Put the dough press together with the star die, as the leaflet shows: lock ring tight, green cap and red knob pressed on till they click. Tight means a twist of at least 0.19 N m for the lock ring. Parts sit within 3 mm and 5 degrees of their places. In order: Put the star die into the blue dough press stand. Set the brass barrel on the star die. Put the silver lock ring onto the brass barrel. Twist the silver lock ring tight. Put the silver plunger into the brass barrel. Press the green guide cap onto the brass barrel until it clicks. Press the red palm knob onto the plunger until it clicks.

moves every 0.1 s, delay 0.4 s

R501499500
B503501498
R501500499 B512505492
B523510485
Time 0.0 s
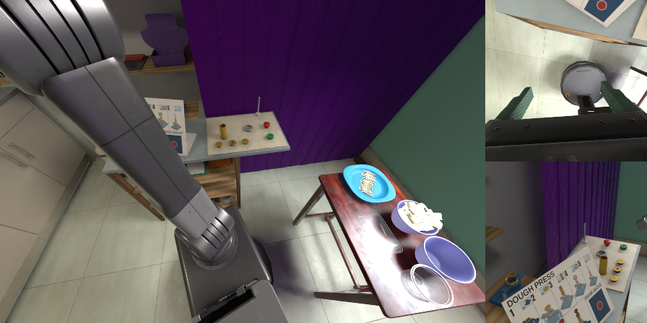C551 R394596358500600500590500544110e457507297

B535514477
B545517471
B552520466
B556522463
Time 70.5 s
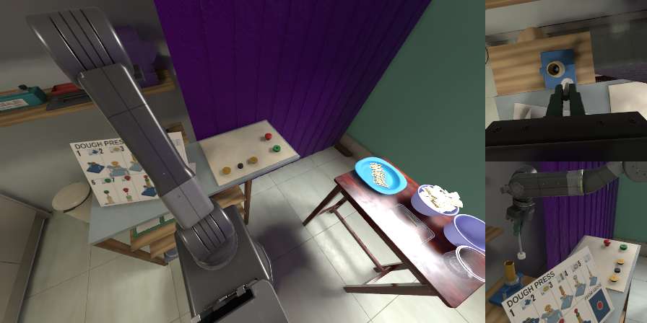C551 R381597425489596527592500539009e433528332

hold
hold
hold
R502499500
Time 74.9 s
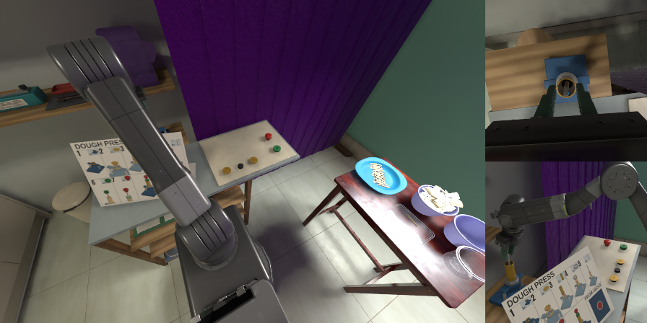C551 R375617427489596526592500539032e429532336

R551502476494500497511
R552507478493500497500
R553509481493500497513
R553512483494500497500
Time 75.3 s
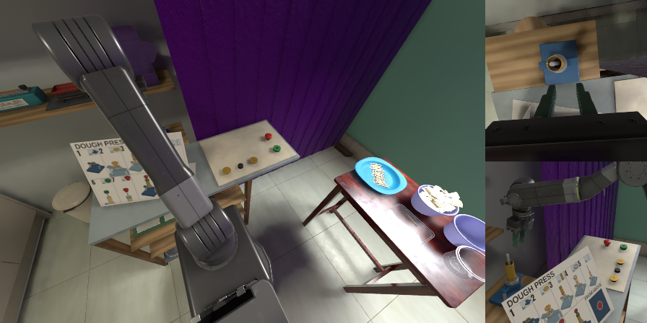C551 R390607418492598519592501539032e440522329

R553514485494500497504
R553515489493500497500
R553517493494500497503
R552519496496500498500
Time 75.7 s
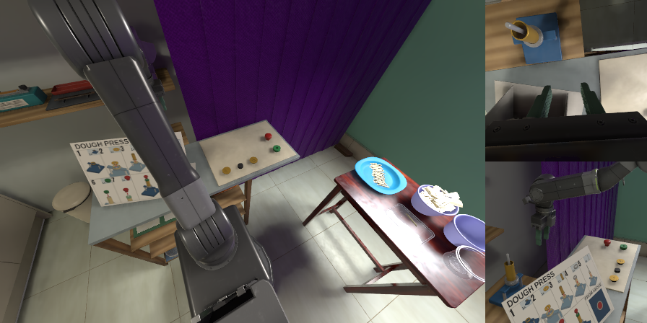C551 R409609410495599510592501539047e448518325

R551519498499500499504
R551520501
R551520502500500499504
R551520502
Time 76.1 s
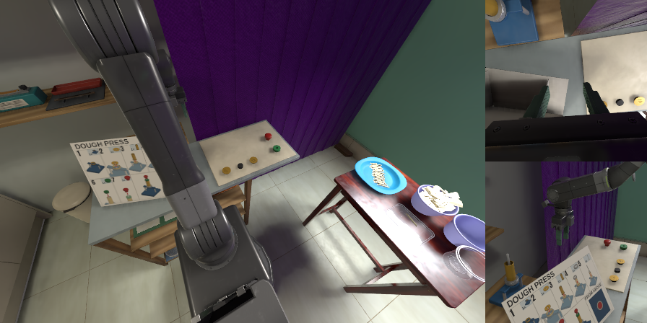C551 R435617405499600501592501539054e457516326

R551519501500500500503
R551519500
R551518501
R551518501
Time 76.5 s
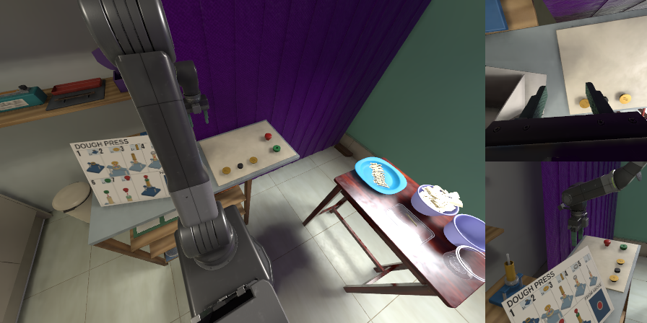C551 R456626406500600500592500539062e464516330

R551519500
R551519500
R551518501
R550518502
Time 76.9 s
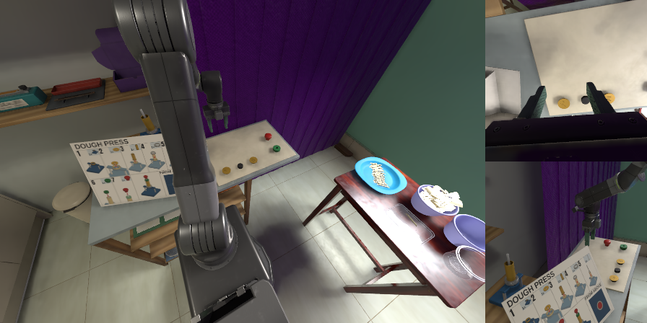C551 R476634407499600500592501539065e470518334

R550519501
R551519501
R551518501
R550518501
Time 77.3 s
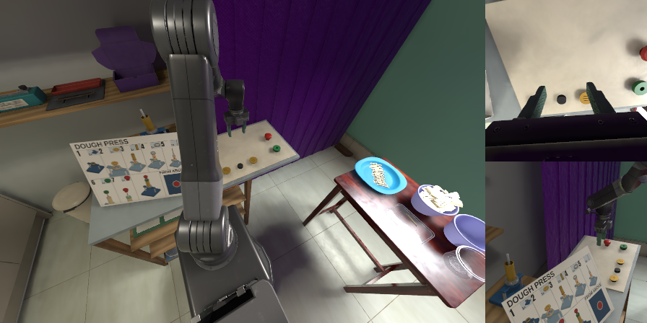C551 R501643408499600500592501539065e482523343

R550518501
R550519501
R549518501
R544516500
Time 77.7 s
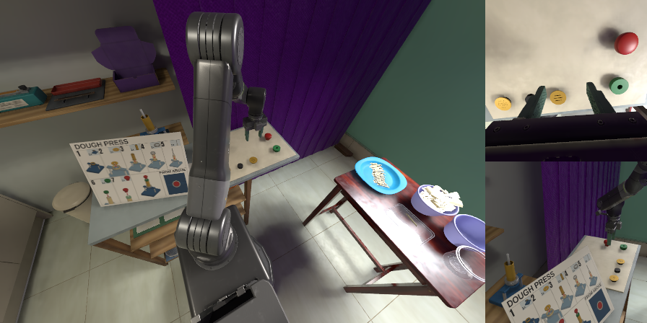C551 R523652409499600500592501539065e494530350

R536513500
R520507500
hold
hold
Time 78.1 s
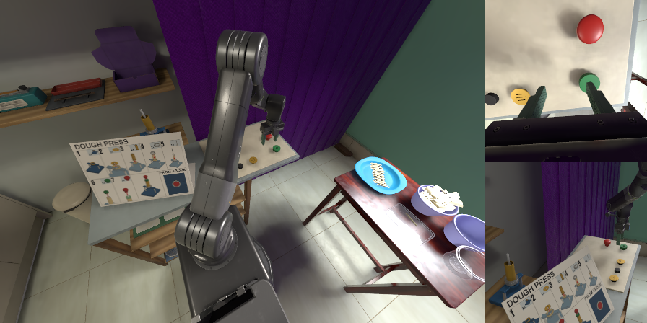C551 R541659410499600500592501539065e504536354

hold
R500499499
hold
R499499498
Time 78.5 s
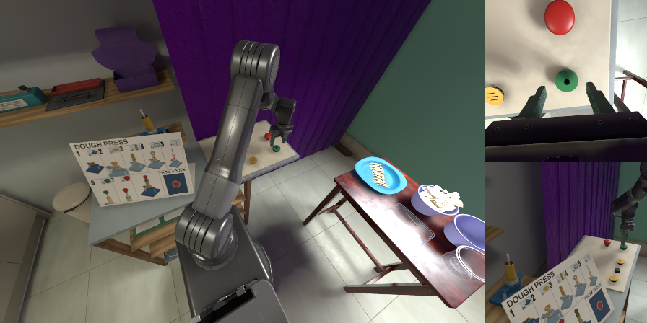C551 R551663410499600500592501539065e510541356

hold
hold
R499499499
hold
hold
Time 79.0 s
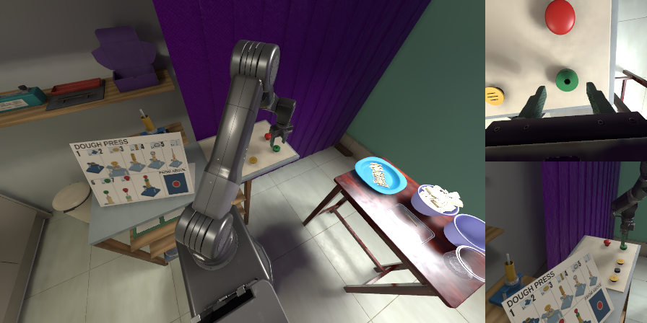C551 R551663410499600500592501539065e510541356

R500511499
R500522499
R501526500
R501521500
R500512499
hold
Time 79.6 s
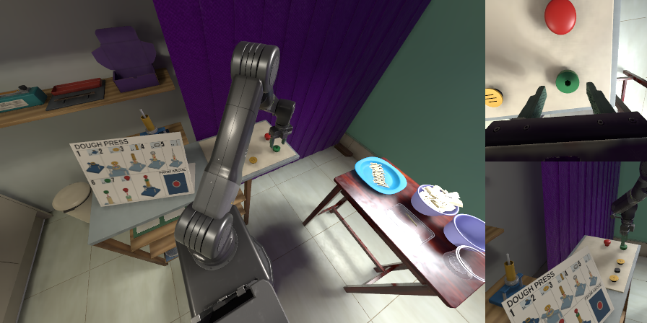C551 R551668410499600500592501539065e511543359

R499499499
R499499499501500499460
R500499499500500499460
R500499499500500500460
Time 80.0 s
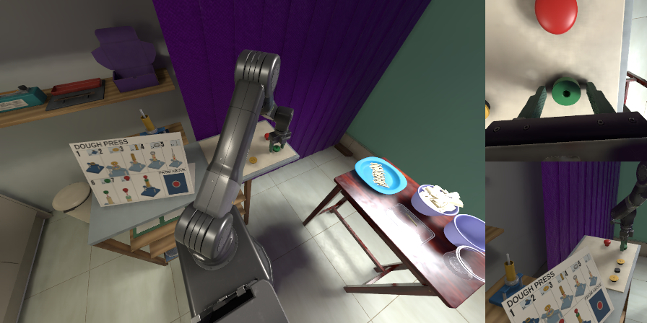C551 R551674410499600500592501539065e512547361

hold
R500499499500500500460
R499499499500500500490
R499499499500500500490
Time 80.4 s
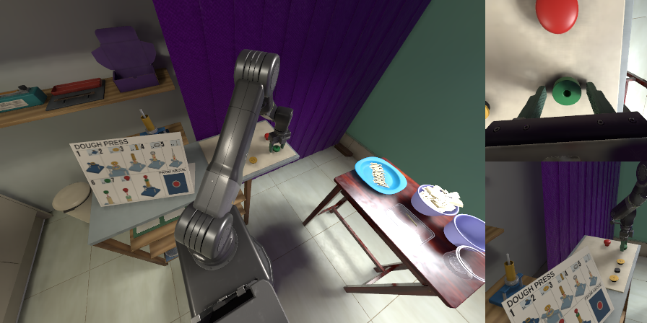C551 R551674410500600500592500539048e512547361

R500499499501500500490
hold
R500499499500500500500
hold
hold
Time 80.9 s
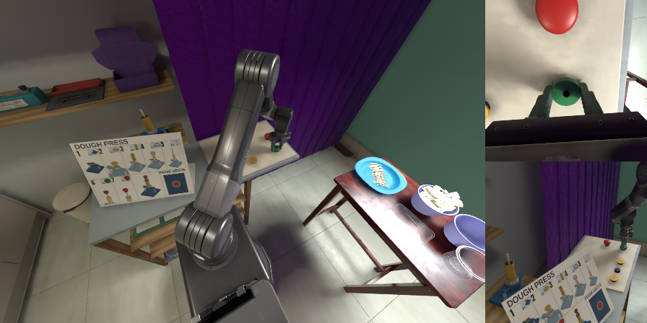C551 R551674410500600500592500539043e512547361

R499499499
hold
hold
hold
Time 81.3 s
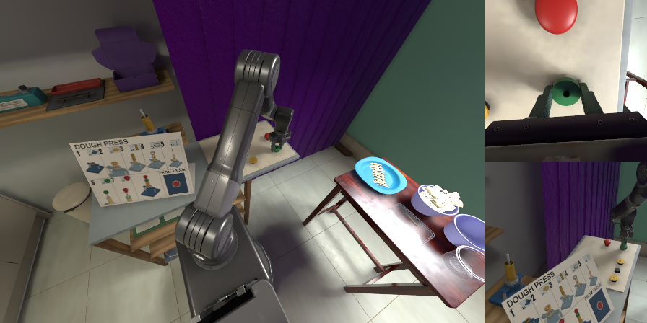C551 R551674410500600500592500539043e512547361

R491483499
R482468498
R469461497
R460465496
R454468496
R452472496
R450475496
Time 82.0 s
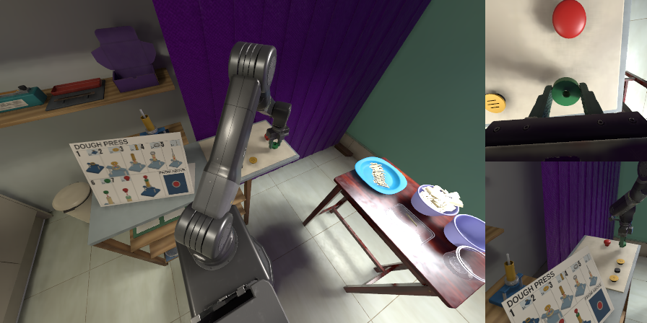C551 R544663410500600500592500539043e506539356

R449478496
R447481497
R447483497
R446484496
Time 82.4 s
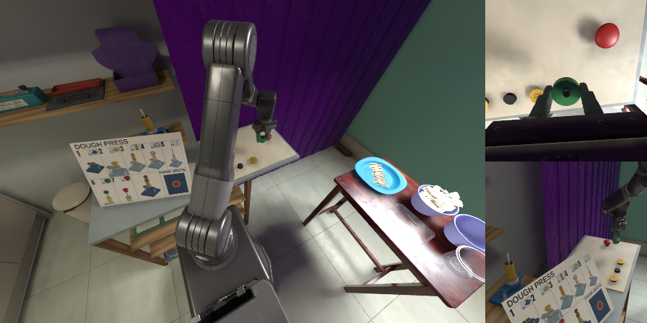C551 R524651409500600500592500539043e493528349

R446484496
R446485496
R447484496
R447484496
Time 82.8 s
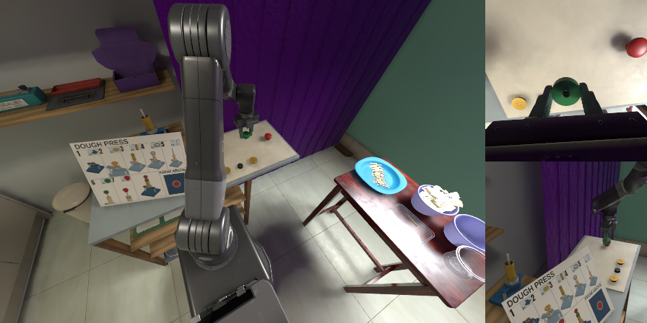C551 R501644408500600500592500539043e481522342

R447483496
R446484496
R446484496
R447484496
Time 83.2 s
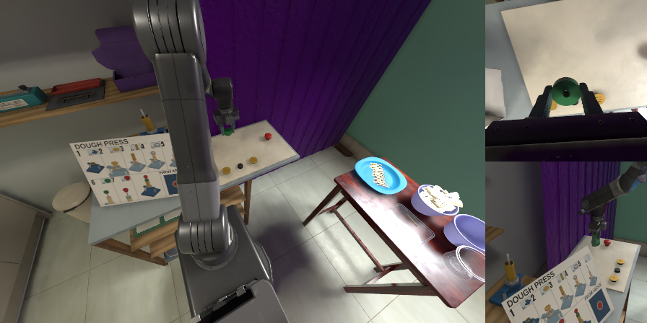C551 R478637406500600500592500539043e471519336

R447484497
R447485498
R447485499
R447484501
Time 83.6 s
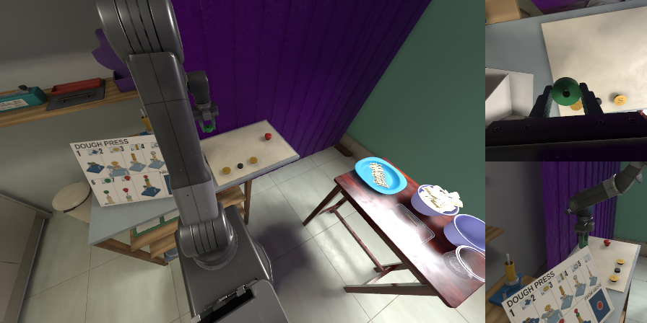C551 R455631405500600500592500539043e462517331

R447484503
R448485506
R449485509
R449485513
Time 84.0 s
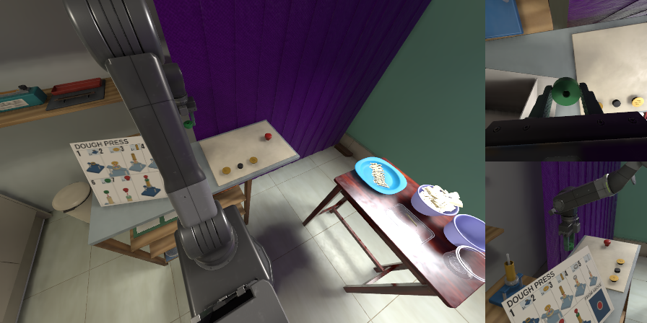C551 R432624405500600500592500539043e454518328

R450485517
R451487521
R452488523
R453490525
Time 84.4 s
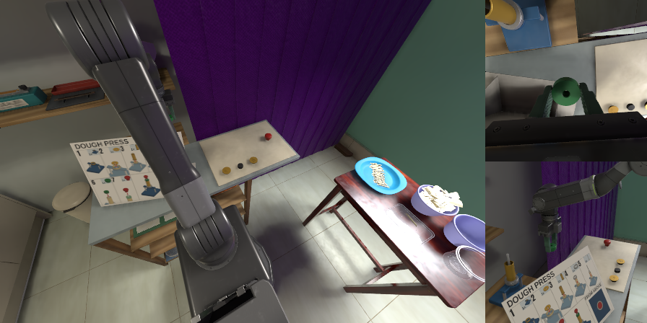C551 R409618409500600500592500539043e444522331

R455491526
R460494524
R467496519
R481497511
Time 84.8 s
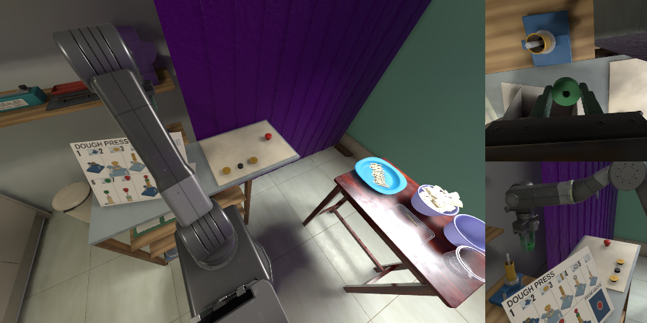C551 R391613418500600500592500539043e435530337

R495498503
hold
hold
hold
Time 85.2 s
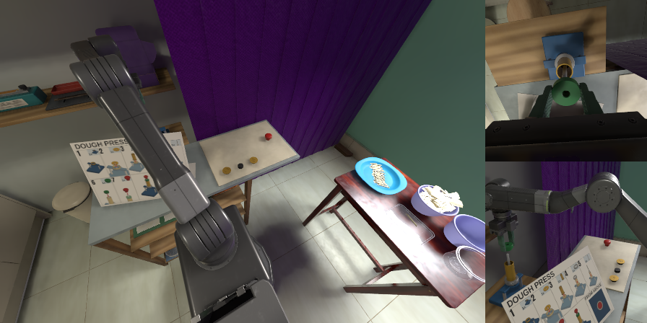C551 R374611427500600500592500539043e422548347

hold
hold
R502500500
hold
hold
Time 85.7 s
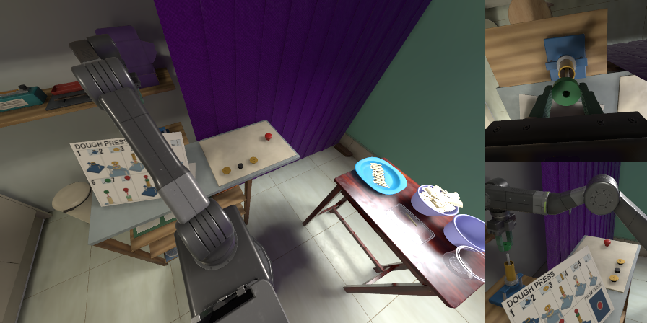C551 R374611427500600500592500539043e422547348

hold
R502508499
R502516499
R502517499
R502513499
R501511499
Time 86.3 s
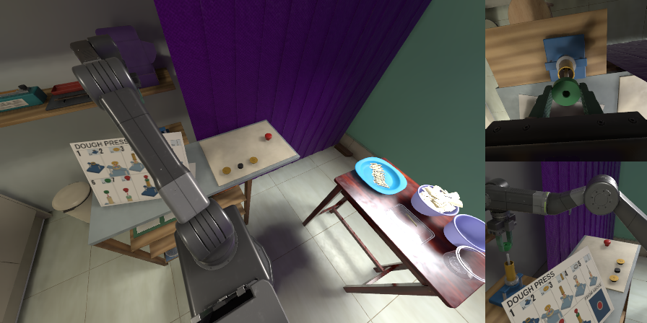C551 R374611428500600500592500539043e422547348

R501512499
R501519499
R501524499
R501521499
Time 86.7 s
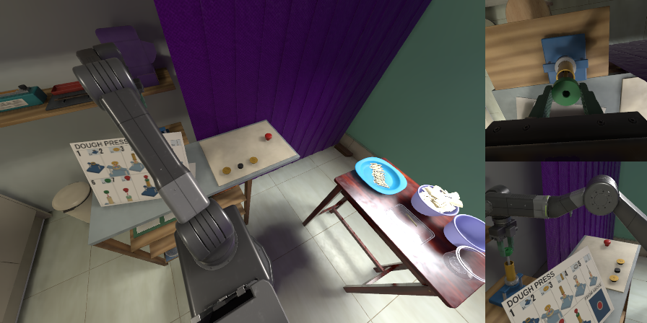C551 R375618427500600500592500539043e422548348

R500513500
R501506499
hold
hold
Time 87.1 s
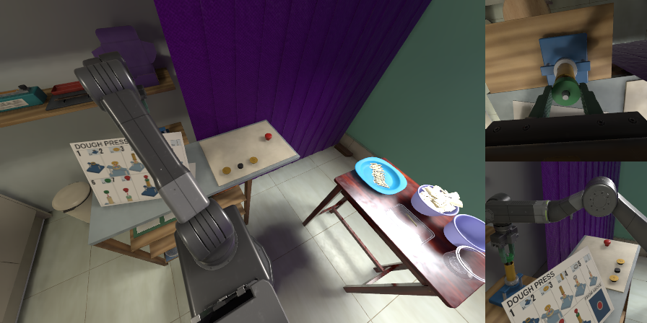C551 R375627427500600500592500539043e421550349

R501503500
R501505500
R501508500
R501510500
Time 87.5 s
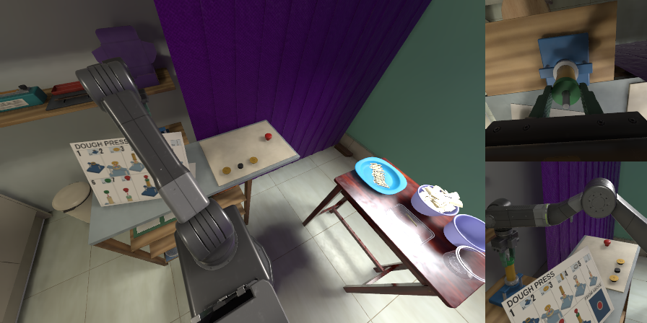C551 R374629428500600500592500539043e421550349

R501510500
R501509500
R501506500
R502502500
